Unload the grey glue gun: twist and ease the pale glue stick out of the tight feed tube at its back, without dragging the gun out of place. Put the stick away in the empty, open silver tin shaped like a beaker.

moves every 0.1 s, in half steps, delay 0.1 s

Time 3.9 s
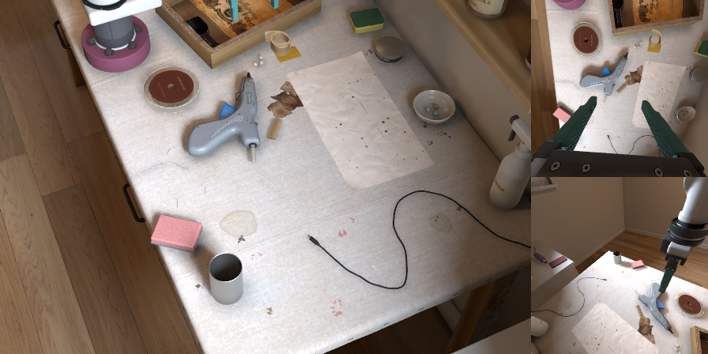C554 R495788563500600500591500541080

hold
R502510489500502500500
R506526472500506500500
R509544456502510499500
R509562441503514498488
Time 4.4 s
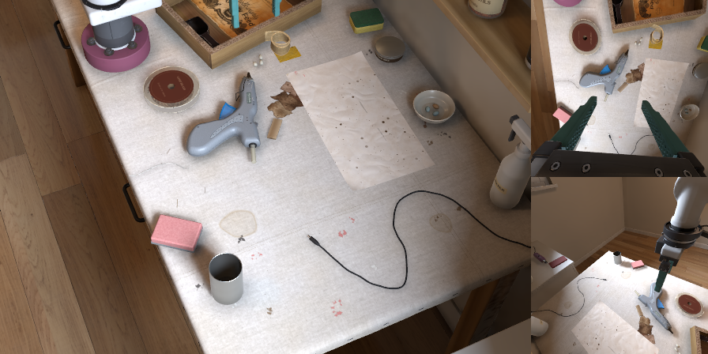C554 R495792559500600500592500538080

R506578429503518498500
R504590423502520499483
R501596422502520499500
R495600424503520498482
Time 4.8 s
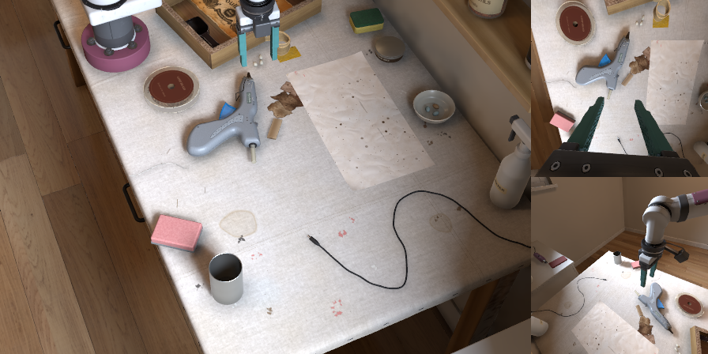C554 R497809543501600503597498526051

R490604430501520497500
R487606437501518497500
R486604447501516497500
R488598460499514496500
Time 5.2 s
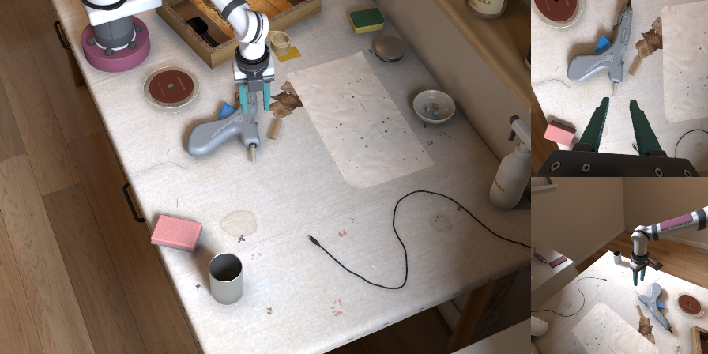C554 R495832529503600506599497512036

R489584476498510497500
R492564488499506498500
R498538497
R500516500
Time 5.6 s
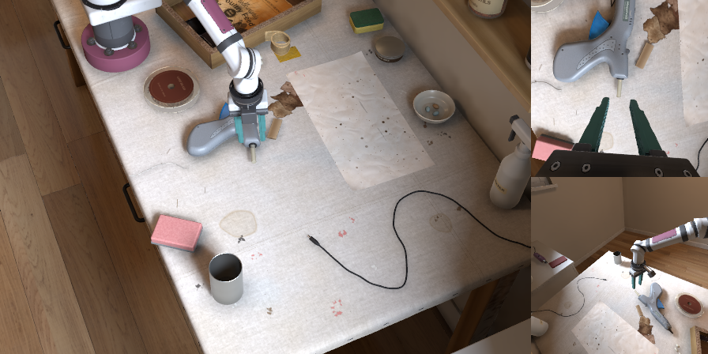C554 R493848525505600506600495506036

hold
hold
R502516499
R503534498
R503546498500498500500
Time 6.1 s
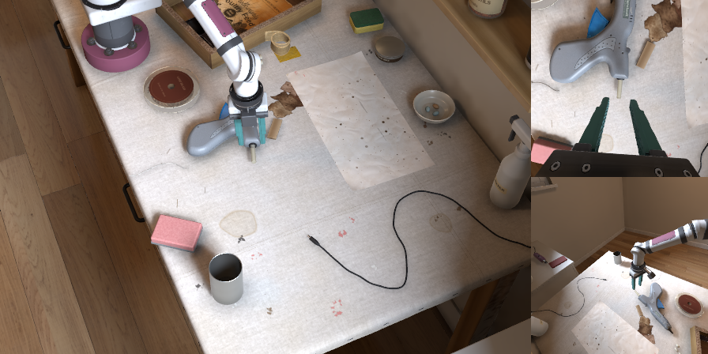C554 R493851525505600506600495506036

R502550499500496500500
R502548499
R503540501
R501532502
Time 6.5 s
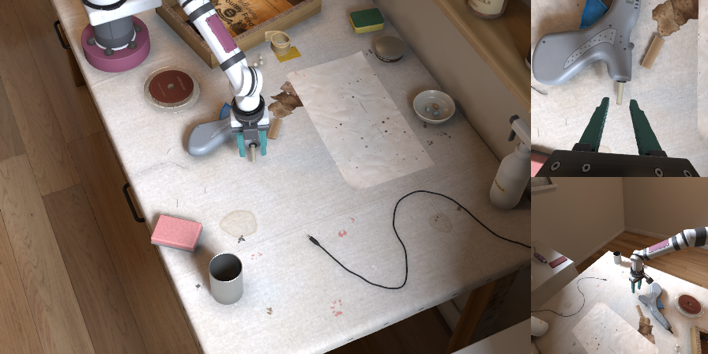C554 R493860524505600506600495508036

R500524500
R500514500
hold
R500500500
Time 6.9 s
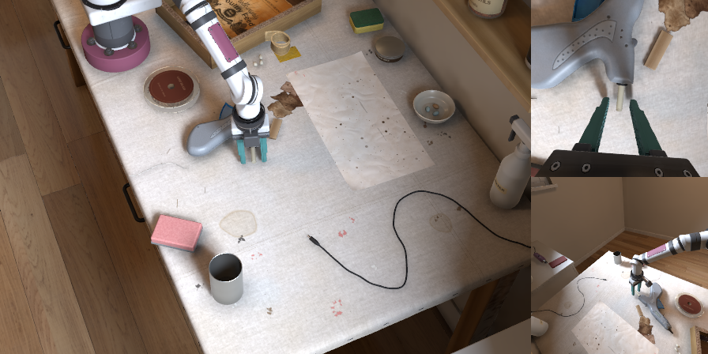C554 R494866524505600506600495508036

R500498500500500500464
hold
hold
hold
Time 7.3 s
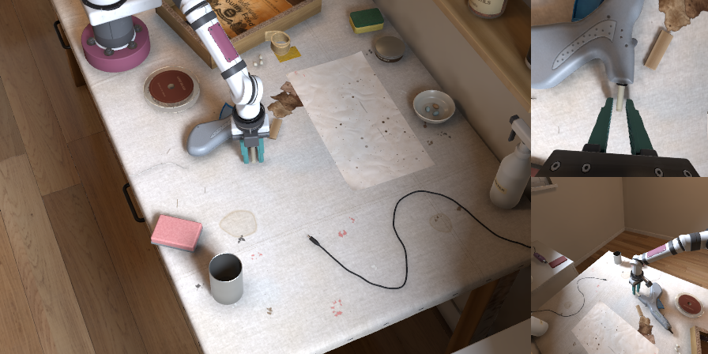C554 R494866525505600506600495508015

hold
hold
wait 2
R501500497500500481500
R501500494501500461500
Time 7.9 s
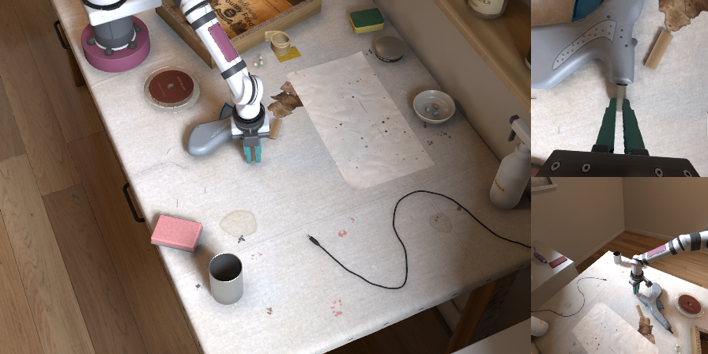C554 R494866525506600506599493508009

R501500494504500455500
R501500494503500462500
R498500494499500498500
R496500493495500539500
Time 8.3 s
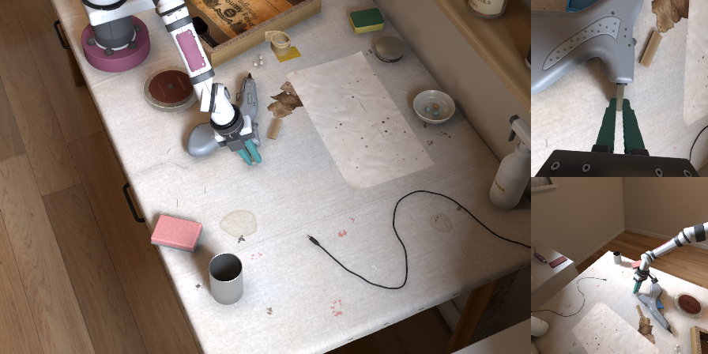C554 R494866524531595507595469507009

R497502495494500557500
R497502495496500553500
R499500496496502519500
R504500495500502481500
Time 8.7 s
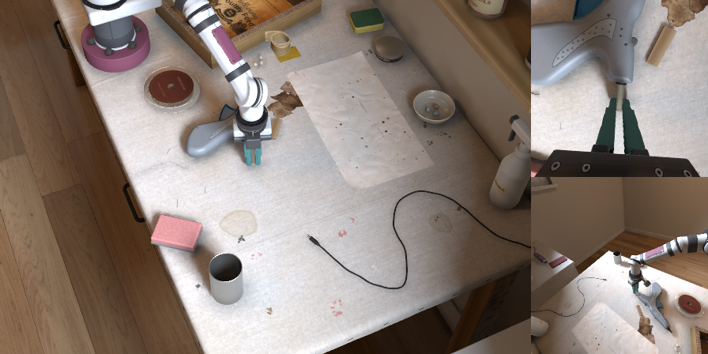C554 R493866523499600506600501508009

R504500495502500463500
R501500494502500460500
R501500497502500460500
R502500499503498462500
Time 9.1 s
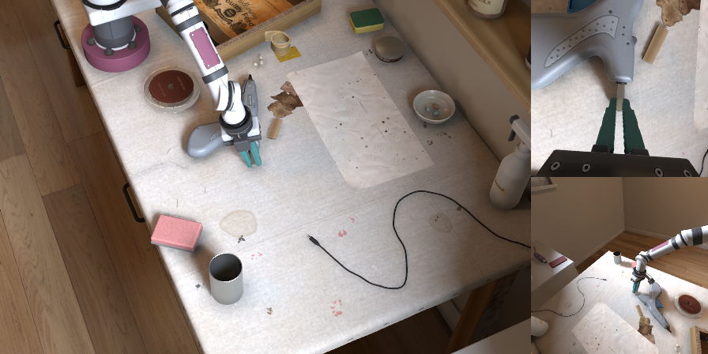C554 R494866522525597506596474506009

R500500507502498477500
R498498516502498492500
R499498520500498500500
R498498518499500506500
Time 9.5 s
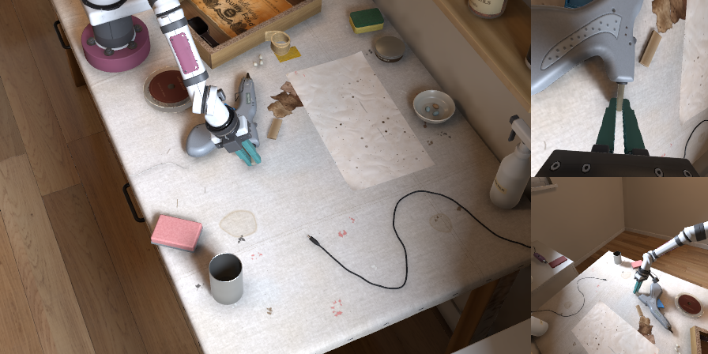C554 R494866524539592507592461507009

R496500508498502526500
R496502498496502548500
R498502494495500558500
R498502494496500553500
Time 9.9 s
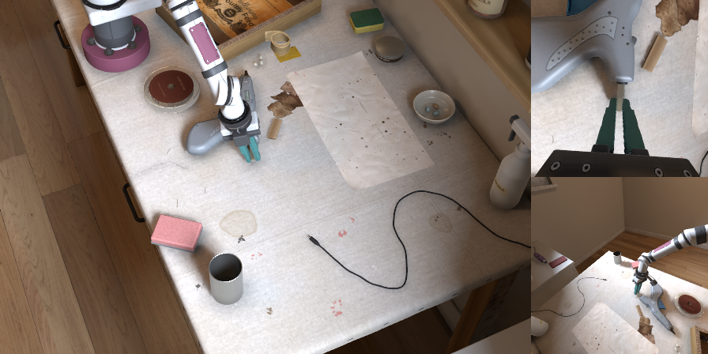C554 R493866525516599506598484508009

R500500493498502518500
R503500493501502483500
R503500493502500463500
R502500496502500460500
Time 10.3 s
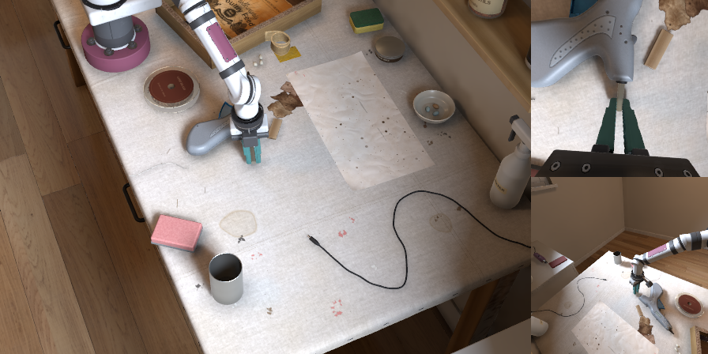C554 R494866524510599505599490507009

R502498496504500459500
R502498496502498467500
R498500494499500503500
R496500491496500541500
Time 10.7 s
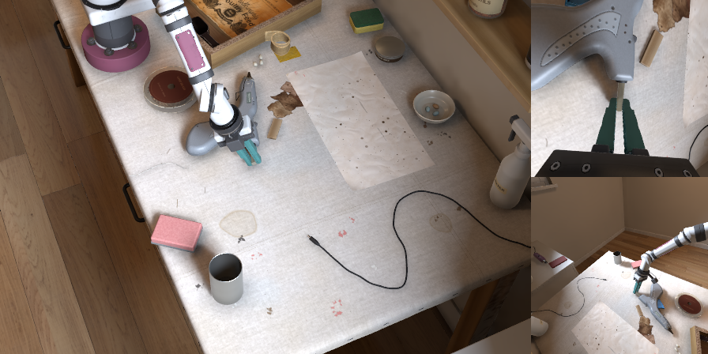C554 R494866523534594507594466507009

R497500492495500558500
R498500494496500553500
R501500494498502518500
R502500496500502481500
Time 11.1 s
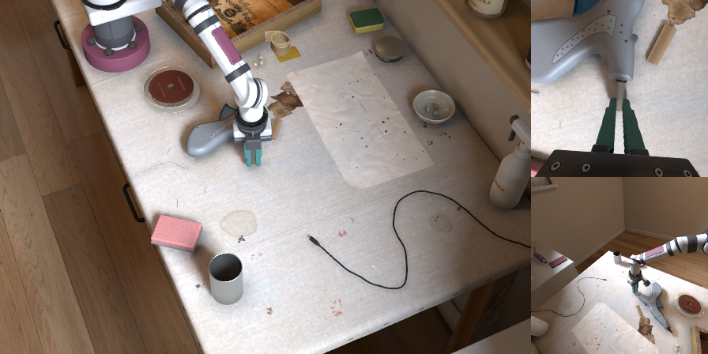C554 R494866522499600505600500508009

R501500494502500463500
R501500494502500460500
R501500494502500460500
R502498496503498465500
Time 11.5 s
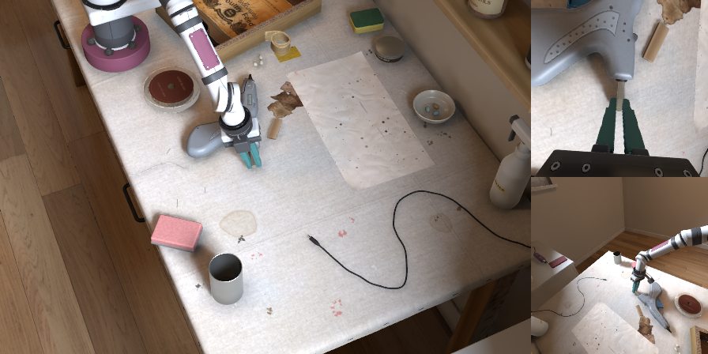C554 R494866521526596506596474507009

R502498506503498479500
R499500517502498492500
R497500521
R497498517499500506500
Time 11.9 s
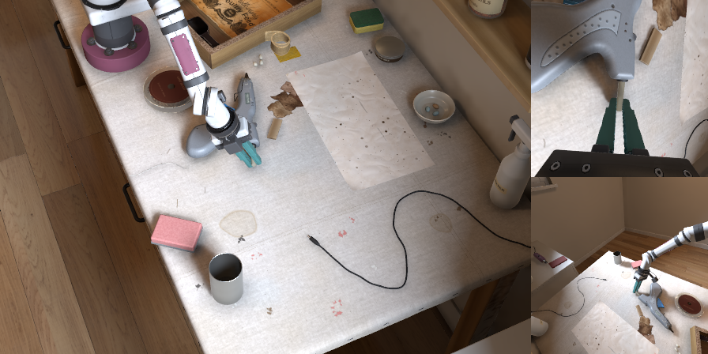C554 R494866523539592508592461507009

R497498507498502526500
R496500498496502548500
R498502494495500558500
R498502494496500553500
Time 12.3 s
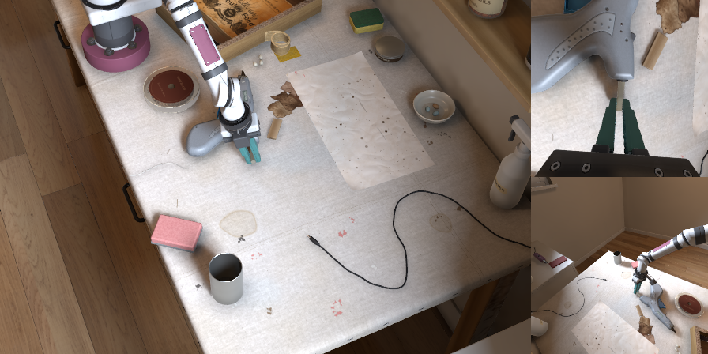C554 R494866524516599506598484508009

R498500494499502520500
R501500494500502481500
R504500495502500463500
R504500495502500460500
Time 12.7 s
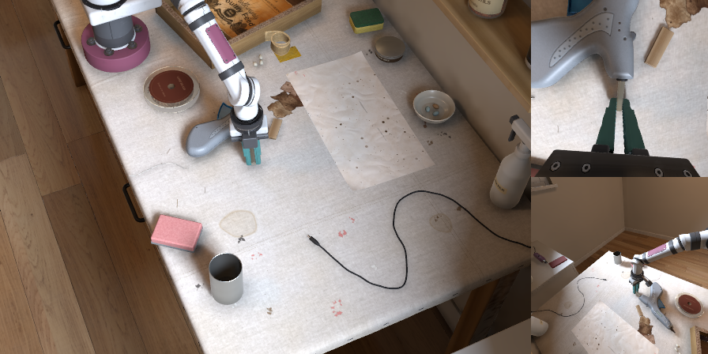C554 R494866523510599505599489507009

R502500496502500460500
R501498494502500467500
R497498492499500503500
R497500492498500540500
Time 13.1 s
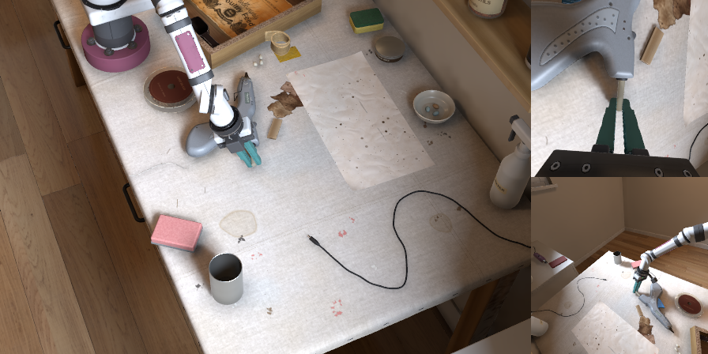C554 R494866522534594507594466507009

R498502494495500558500
R498500494495500554500
R498500494498502518500
R501500494500502481500
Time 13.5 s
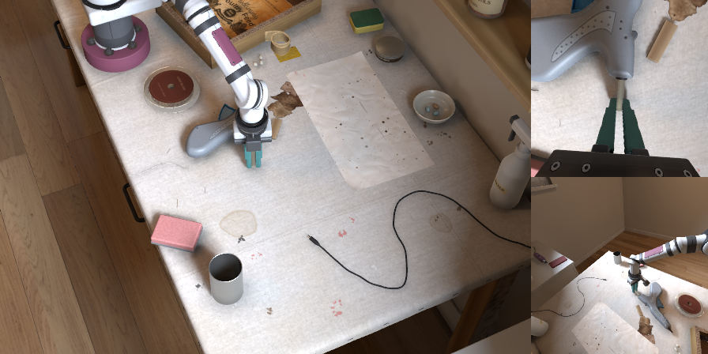C554 R494866521501600505600499507009

R504500495502500463500
R503498493502500460500
R502498496503498462500
R503498498505498463500
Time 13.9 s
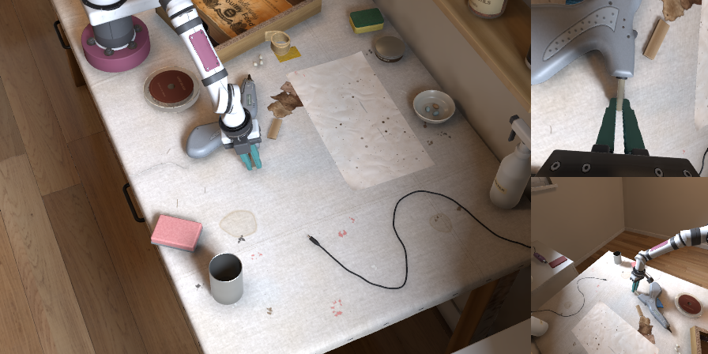C554 R494866520525597506596474507009

R502500499503498476500
hold
hold
R500500500500500500500
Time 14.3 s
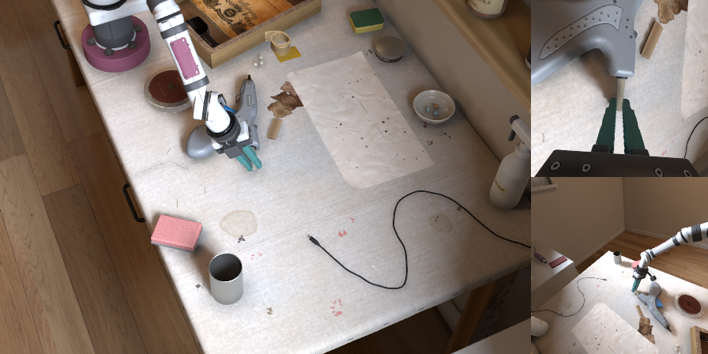C554 R495866520538592508592461507009

hold
hold
R499500510
R498498518
R499498520
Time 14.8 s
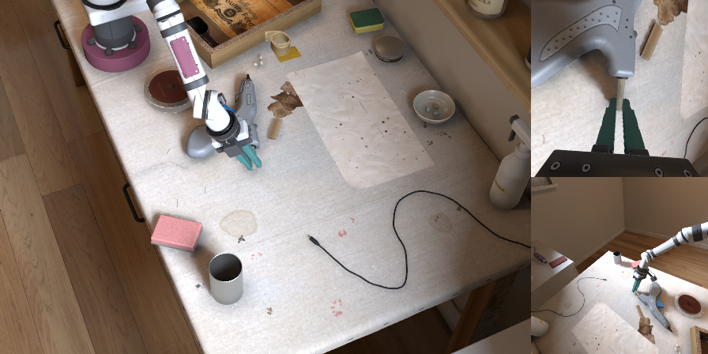C554 R494866521539592508592461507009

R498500518501500504500
R496500508498502526500
R494500499496502548500
R498500494495500558500
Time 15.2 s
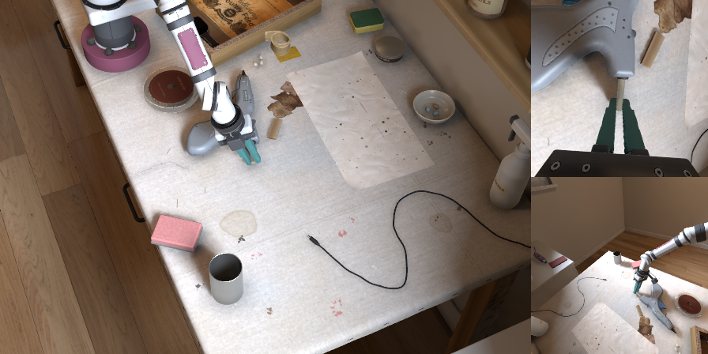C554 R494866524527596506596473507009

R498502494498500554500
R500500493499502520500
R501500494500502481500
R504500495502500463500
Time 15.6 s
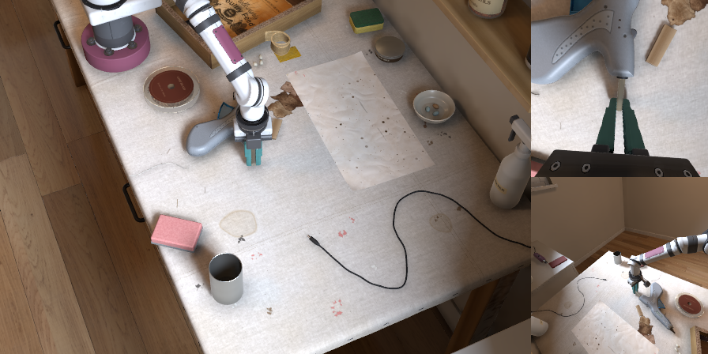C554 R494866523503600505600497507009

R502498496502500460500
R501498494502500460500
R501500494502500467500
R500500493501500502500
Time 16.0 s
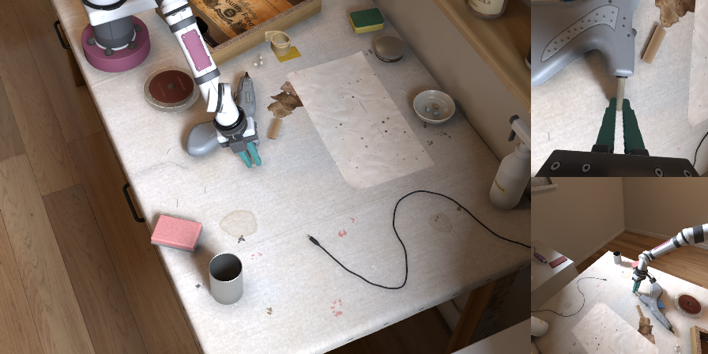C554 R494866522532595506595468507009

R497500492498500540500
R497500495495500558500
R498500494495500554500
R500500493498502518500
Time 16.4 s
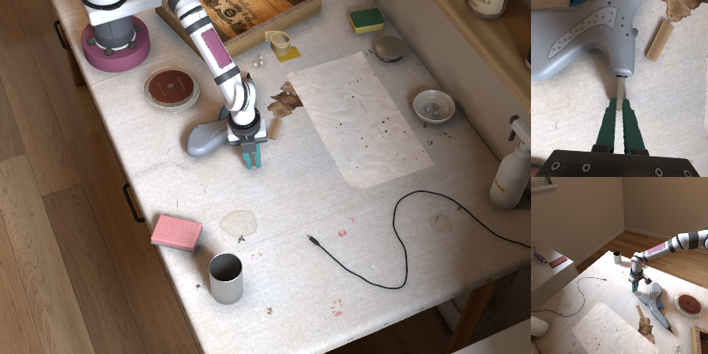C554 R494866521501600505600498508009

R501500494500502481500
R502498496502500463500
R501498494503500462500
R503498493503500462500
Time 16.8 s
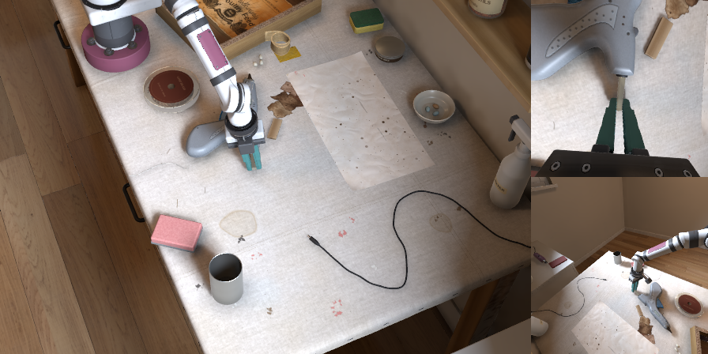C554 R494866520518598506598482507009

R503500498503498462500
R502500506503498476500
R499498517502498492500
R497498521
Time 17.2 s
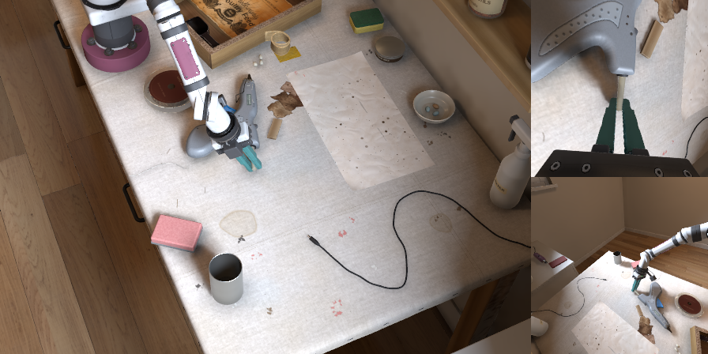C554 R495866520538592508592461507009

R498498518499502506500
R497500509498502526500
R496500498496502548500
R497502495495500558500
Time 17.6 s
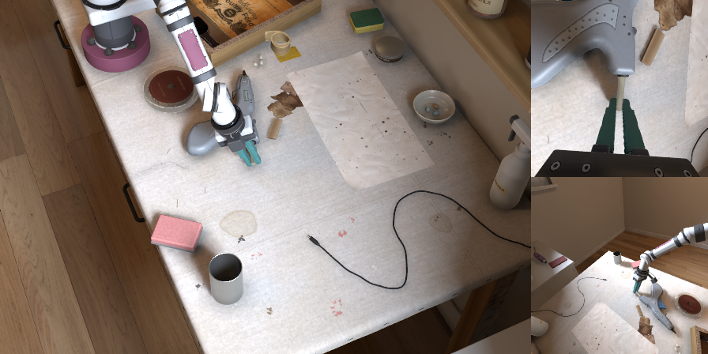C554 R494866523527596507596473507009

R499502496496500553500
R501500494499502520500
R503500493501502483500
R501500494502500463500
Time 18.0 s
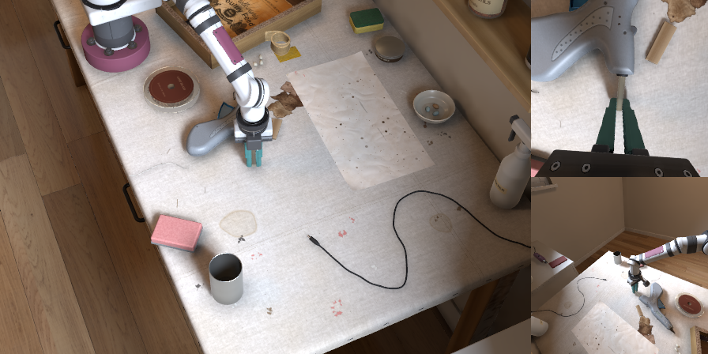C554 R494866522503600505600497507009

R501500494504500459500
R502500496504500459500
R501498494502498467500
R498498494498500501500
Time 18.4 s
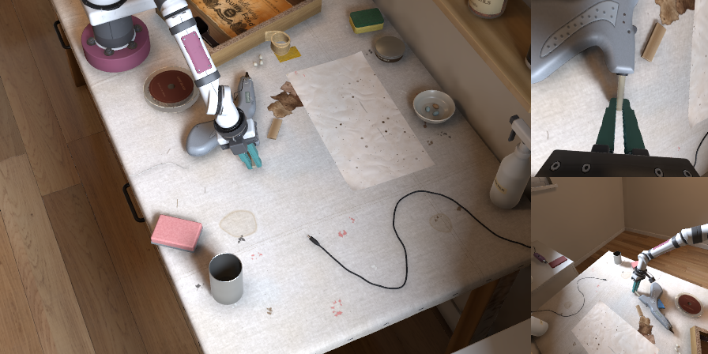C554 R494866521532595507594468506009

R497500492495500539500
R497500492495500558500
R498500494496500555500
R499500496498502518500
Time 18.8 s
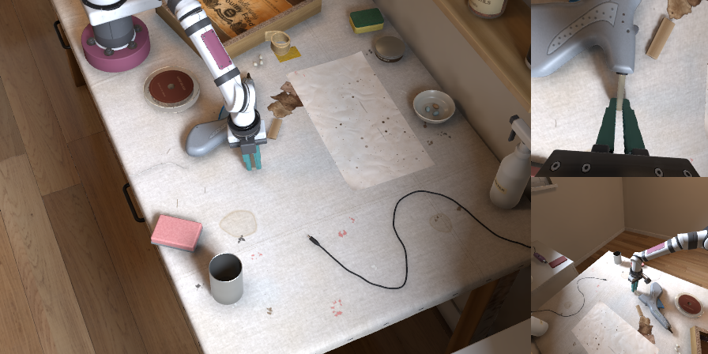C554 R494866520505600506599494508009

R501500494500502481500
R501500494503500465500
R501498494503500462500
R502498496502500460500
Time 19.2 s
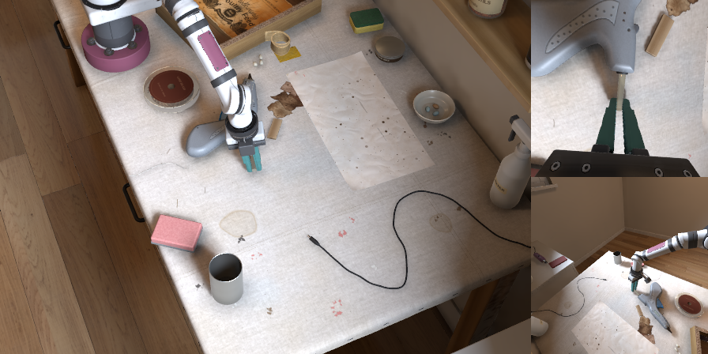C554 R494866519517598506598482507009

R503500498503500462500
R502500506503498476500
R499498517
R499498520500500500500
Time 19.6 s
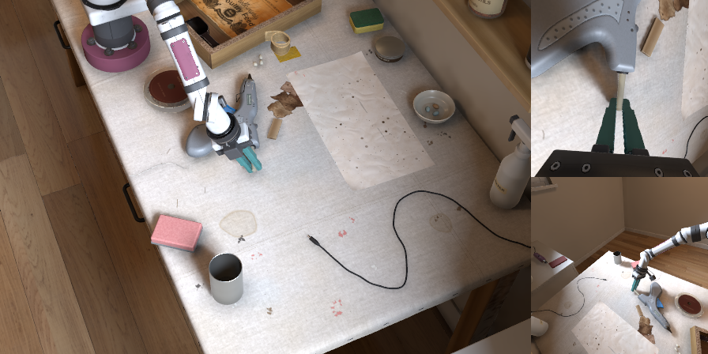C554 R495866519538592508592461507009

R498498518501502504500
R497500509498502526500
R496502498496500548500
R497502492495500558500
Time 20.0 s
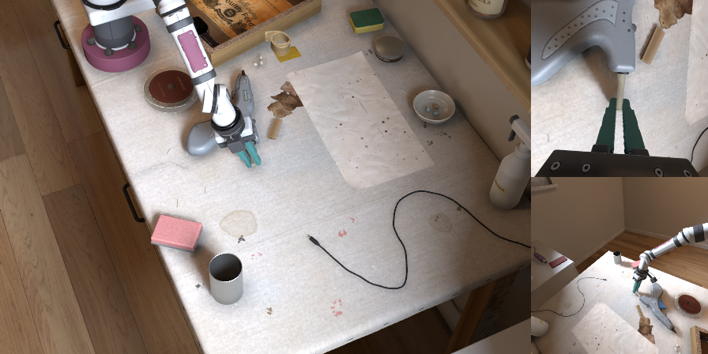C554 R494866522527596506596473507009

R498502494496500553500
R501500494499502520500
R501500494501502483500
R502500496502500463500
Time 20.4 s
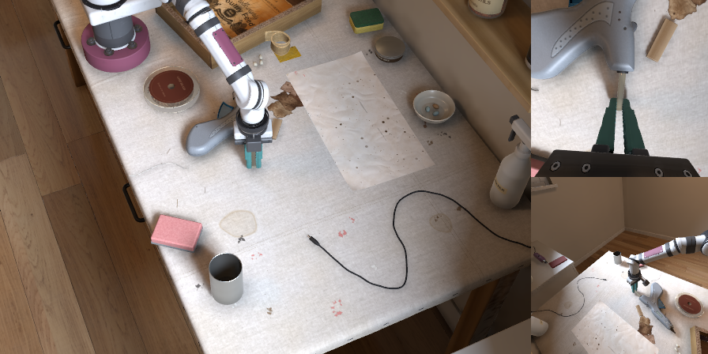C554 R494866521506600505600493507009

R503498493502500460500
R503498493502500460500
R501498494502500467500
R498500494499500503500
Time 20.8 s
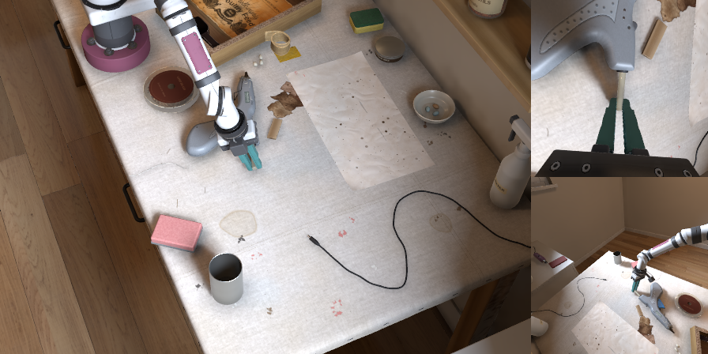C554 R494866520531595507595468507009

R497500492497500538500
R498500494494500557500
R498500494496500553500
R499500496499502520500
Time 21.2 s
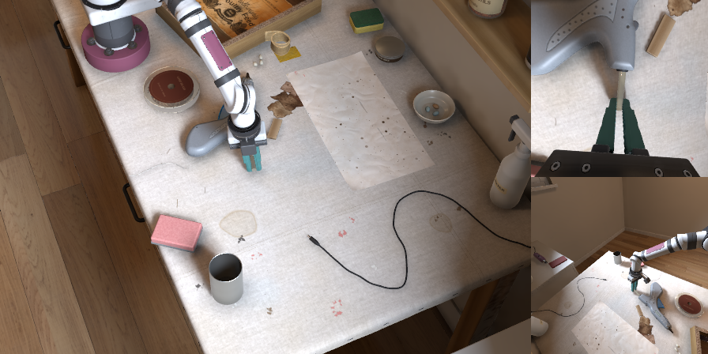C554 R494866519506600505599494508009

R502500496501502483500
R503500493502500463500
R503498493502500460500
R502498496502500460500
